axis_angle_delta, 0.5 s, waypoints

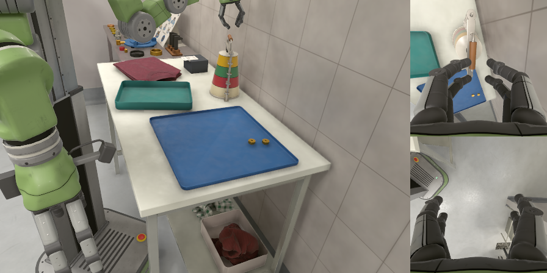R 425 -456 230, 15 1 -99, 74 -66 10, 126, tips 18 -74 147, 18 74 147, -18 74 147, -18 -74 147. L 353 663 342, 21 8 -98, 88 41 22, 27, tips 19 22 147, 18 -21 147, -18 -21 146, -18 21 147. Base. Camera 688 -668 602, -26 80 -53, 94 34 6

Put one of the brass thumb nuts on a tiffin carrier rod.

right position: 0.1 0.0 -0.1; rotation: 0.85 0.53 0.04 0.1
left position: 13.9 -11.1 -6.3; rotation: -0.15 -0.19 0.97 29.6; gripper: 2.4; thumb: 0.0 -0.1 0.0; index: 0.0 0.1 0.0; middle: 0.0 0.1 0.0; ring: 0.0 -0.1 0.0
base: 0.0 0.0 0.0
